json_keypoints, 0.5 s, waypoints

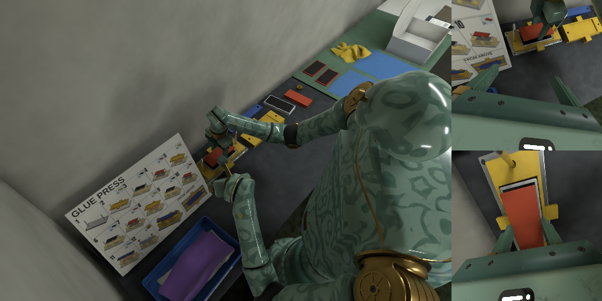R 492 -288 61, 0 0 -100, -85 52 0, 55. L 414 -88 181, 28 -55 -78, -89 -46 1, 110. Base. Camera 315 383 992, 13 -59 -80, -98 -21 0
{"right": {"points": [491.3, -288.1, 180.7, 523.6, -307.1, 60.7, 459.7, -268.1, 60.7]}, "left": {"points": [380.8, -21.0, 275.5, 356.7, -117.6, 182.2, 471.9, -57.5, 180.7]}, "base": [0.0, 0.0, 0.000]}

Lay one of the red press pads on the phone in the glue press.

{"right": {"points": [490.6, -286.7, 169.5, 518.3, -302.7, 49.8, 465.6, -271.1, 49.2]}, "left": {"points": [380.6, -21.0, 275.6, 356.5, -117.6, 182.3, 471.8, -57.5, 180.9]}}
